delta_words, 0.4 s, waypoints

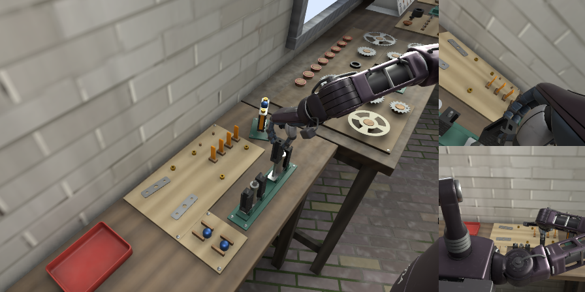R 150 514 537, -1 100 2, -72 -2 70, 18, tips 12 23 104, 19 53 105, 5 54 105, -8 35 47, -18 35 42. Base. Camera 1536, 0 70 71, 100 -1 0

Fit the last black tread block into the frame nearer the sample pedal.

R down 7 tipaway 0 close 15t500510497i500496499m500495498r500499501l500500500 B500500500
